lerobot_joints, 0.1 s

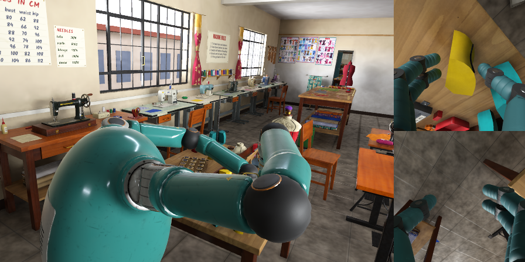R joints 88 108 -57 134 115 -92 -18, 292 -331 1074, 1 -1 -100, 37 93 0, 62, tips 0 -40 145, 12 39 146, -12 39 146. L joints 94 17 -85 71 79 -86 52, 485 -25 838, 8 18 -98, -92 39 0, 50, tips 0 34 146, 12 -33 147, -12 -33 147. Torso joints 473. Base. Camera -198 -772 1492, 50 82 -27, 86 -50 5
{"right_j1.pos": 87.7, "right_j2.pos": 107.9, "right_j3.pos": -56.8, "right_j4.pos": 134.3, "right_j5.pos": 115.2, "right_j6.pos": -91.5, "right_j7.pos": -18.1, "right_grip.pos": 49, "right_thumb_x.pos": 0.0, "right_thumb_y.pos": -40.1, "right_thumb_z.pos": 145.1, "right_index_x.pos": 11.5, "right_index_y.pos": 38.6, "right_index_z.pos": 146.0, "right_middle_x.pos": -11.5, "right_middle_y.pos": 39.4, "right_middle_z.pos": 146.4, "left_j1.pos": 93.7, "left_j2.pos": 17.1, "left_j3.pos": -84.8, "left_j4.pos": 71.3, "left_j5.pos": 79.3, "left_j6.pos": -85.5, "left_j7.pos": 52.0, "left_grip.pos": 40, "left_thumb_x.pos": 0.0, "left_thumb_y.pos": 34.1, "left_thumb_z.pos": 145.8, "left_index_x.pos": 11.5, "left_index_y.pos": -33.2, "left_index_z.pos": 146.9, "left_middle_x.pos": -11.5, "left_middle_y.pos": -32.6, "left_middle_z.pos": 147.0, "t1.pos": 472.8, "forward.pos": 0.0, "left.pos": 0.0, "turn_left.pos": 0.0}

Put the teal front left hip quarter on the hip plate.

{"right_j1.pos": 87.7, "right_j2.pos": 107.9, "right_j3.pos": -56.8, "right_j4.pos": 134.3, "right_j5.pos": 115.3, "right_j6.pos": -91.5, "right_j7.pos": -18.2, "right_grip.pos": 49, "right_thumb_x.pos": 0.0, "right_thumb_y.pos": -40.0, "right_thumb_z.pos": 145.1, "right_index_x.pos": 11.5, "right_index_y.pos": 39.0, "right_index_z.pos": 146.0, "right_middle_x.pos": -11.5, "right_middle_y.pos": 39.8, "right_middle_z.pos": 146.5, "left_j1.pos": 93.7, "left_j2.pos": 17.2, "left_j3.pos": -84.8, "left_j4.pos": 71.4, "left_j5.pos": 79.3, "left_j6.pos": -85.6, "left_j7.pos": 52.1, "left_grip.pos": 21, "left_thumb_x.pos": 0.0, "left_thumb_y.pos": 21.1, "left_thumb_z.pos": 145.8, "left_index_x.pos": 11.5, "left_index_y.pos": -20.2, "left_index_z.pos": 146.9, "left_middle_x.pos": -11.5, "left_middle_y.pos": -19.2, "left_middle_z.pos": 147.0, "t1.pos": 472.7, "forward.pos": -0.3, "left.pos": 0.1, "turn_left.pos": 0.0}
